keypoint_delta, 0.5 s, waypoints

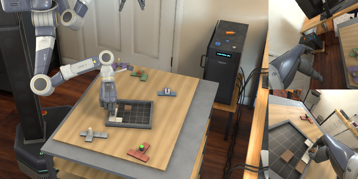R -99 1075 1212, 0 100 -3, 8 -3 -100, 6, tips 15 32 124, 16 62 125, 7 45 63, -10 43 56, -22 42 51. L -16 836 1749, 0 100 0, -99 0 -17, 96, tips 15 12 123, 21 -106 124, 4 -106 125, -13 -107 122, -28 -104 102. Base. Camera 1130, 0 62 79, 100 0 0

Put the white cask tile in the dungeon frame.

R499508500501499493500499505t501507498i501493498m500500501r500500500l501499501 L500500500500500500500500500 B500500500
